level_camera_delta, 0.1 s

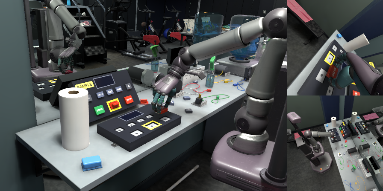R 97 424 961, -13 98 12, -68 0 -73, 39, tips 15 19 124, 24 73 126, 6 73 125, -10 42 56, -22 42 51. Base. Camera 514, 2 36 93, 100 -5 0

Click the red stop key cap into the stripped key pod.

R520519503500500499485t501515497i499492499m499493498r500499501l500500500 B500500500
